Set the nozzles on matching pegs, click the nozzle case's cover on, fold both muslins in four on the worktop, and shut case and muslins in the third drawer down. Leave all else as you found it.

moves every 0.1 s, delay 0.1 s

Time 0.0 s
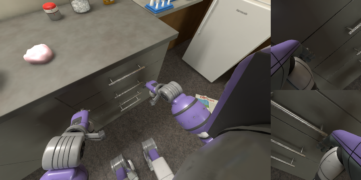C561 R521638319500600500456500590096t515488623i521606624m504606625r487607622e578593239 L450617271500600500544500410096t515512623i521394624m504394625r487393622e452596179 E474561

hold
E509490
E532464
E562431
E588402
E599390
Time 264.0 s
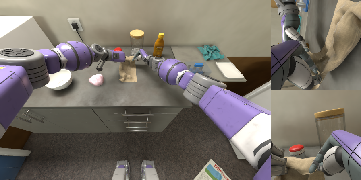C554 R496610399427562528508466594000t509558615i521530613m506547563r490543556e556566298 L474611395499570572400500498000t515460622i516442624m506456567r490459559e423545301 E500554

L497498500t500513502i499490501r500501506
L497499499t500505501i499496501m500501503
L498499500t500505500i500495500m500500502
L499499500m500500501
L501498500t500502500
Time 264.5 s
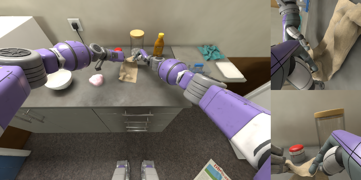C554 R496610399427562528508466594000t509558615i521530613m506547563r490543556e556566298 L472610395499570572400500498015t515474624i515432625m506457574r490460566e422545301 E500554

hold
L500499500
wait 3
L500501501
L500503503
L500504504
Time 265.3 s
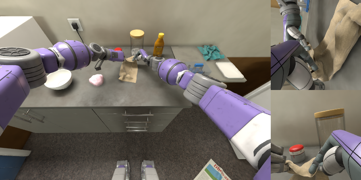C554 R496610399427562528507466594000t509558615i521530613m506547563r490543556e556566298 L472610395499570572400500498017t515476624i515431625m506456575r490460566e423545301 E500554

L500504503t500498500i499502500
L501503502t500496499i500503499m500500499r500500499
L502502502t501491498i501507498m500500497r500500498
L503500501t500497500i500504500m501500500r500499500
Li500500501m500500501
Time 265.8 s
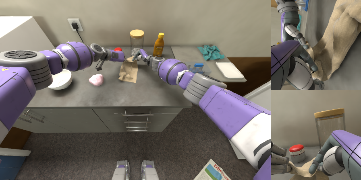C554 R496610399427562528507466594000t509558615i521530613m506547563r490543556e556566298 L473612397499570572400500498009t515470623i516435624m506456573r490460565e425547301 E500554

L502500500t500497500i500503500m500500499r500500499
L502500500t500498500i500502500m500500501r500501500
L502500500t500497500i500503500m500500501
L502500500t500498501i500502501r500500501
L502500500t500497501i500503501
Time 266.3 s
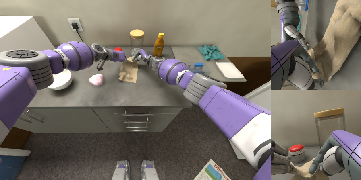C554 R496610399427562528507466594000t509558615i521530613m506547563r490543556e556566298 L474612397499570572400500498006t515468624i516437625m507457574r490460566e425547301 E500554

L502500500t500496500i500504500
L502500500t500498499i500502499
Lt500493498i501507498m500500499r500500499
Lt500499500i500502500r500499500
Lt500494499i501506499m500500498r500500499
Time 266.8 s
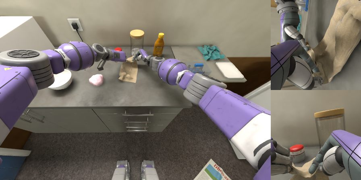C554 R496610399427562528507466594000t509558615i521530613m506547563r490543556e556566298 L475612397499570572400500498000t516463624i516442625m506457574r490460566e426547302 E500554

Lt501491497i502509497m500500497r500500497
Lt501488496i502512496m500500497r500500497
Lm500500497r500500497
Lm500500497r500500497
Lt501488496i502511496m500500497
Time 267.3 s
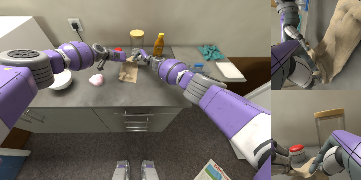C554 R496610399427562528507466594000t509558615i521530613m506547563r490543556e556566298 L475612397499570572400500498000t516460623i517446625m506456570r490460562e426547302 E500554

Lm500500497r500500497
Lm500500497r500499497
Lm500500497
Li501512495m500500497r500499498
Lr500499498
Lm500499498
L500499500r500499499
R500496498 L499496499
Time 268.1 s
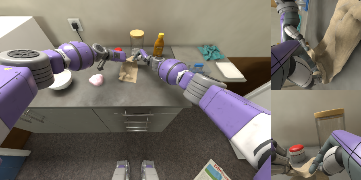C554 R496610399427562528507466594000t509558615i521530613m506547563r490543556e556566298 L475612397499570572400500498000t515460624i516446625m507456563r490458556e426547302 E500554

R501493496 L499493497
R502489494 L498489494
R501487492 L498487492
R500487491 L498486492
R500490490 L498487491
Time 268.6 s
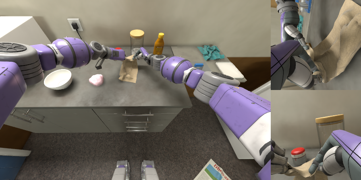C554 R496605396427562529508466594000t509558615i521530613m506547563r490543556e563563298 L474606394499570572400500498000t515460624i516446625m507455563r490457556e421542301 E500554

R501491490 L497488490
R501492489 L498490489
R501495487 L498492487
R501496486 L499494486
R501498484 L499496485
